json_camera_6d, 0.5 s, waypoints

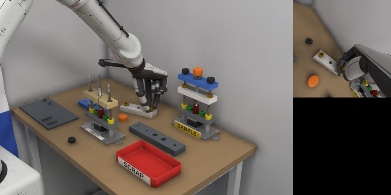R 11 29 1376, 14 93 35, 47 -37 80, 11, tips 21 50 176, 34 82 178, 8 83 178, -14 61 80, -31 59 72. Base. Camera 651, -1 -91 -42
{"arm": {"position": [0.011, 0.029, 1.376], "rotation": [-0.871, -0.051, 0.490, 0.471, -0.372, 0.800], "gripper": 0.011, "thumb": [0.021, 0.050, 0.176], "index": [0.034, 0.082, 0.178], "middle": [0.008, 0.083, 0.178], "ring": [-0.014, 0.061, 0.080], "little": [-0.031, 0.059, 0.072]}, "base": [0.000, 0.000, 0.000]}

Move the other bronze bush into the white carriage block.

{"arm": {"position": [0.013, 0.031, 1.376], "rotation": [-0.881, -0.156, 0.446, 0.471, -0.373, 0.799], "gripper": 0.000, "thumb": [0.022, 0.064, 0.172], "index": [0.032, 0.074, 0.176], "middle": [0.008, 0.076, 0.175], "ring": [-0.014, 0.061, 0.079], "little": [-0.030, 0.059, 0.073]}, "base": [0.000, 0.000, 0.000]}
